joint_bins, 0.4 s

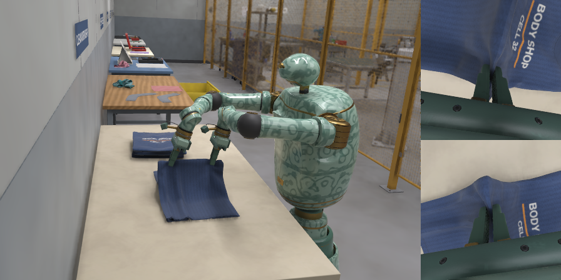R joints 100 20 -93 83 -138 94 39, 620 -80 137, 36 -1 -93, -3 -100 0, 8. L joints 106 1 -97 98 110 -100 128, 446 -73 136, 27 -1 -96, -4 -100 0, 6. Torso joints 269. Base. Camera 889 1484 741, -25 -92 -30, -97 25 5

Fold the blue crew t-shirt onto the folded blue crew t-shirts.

140 134 129 129 134 137 120 19 138 123 137 119 139 125 120 10 128 128 128 128
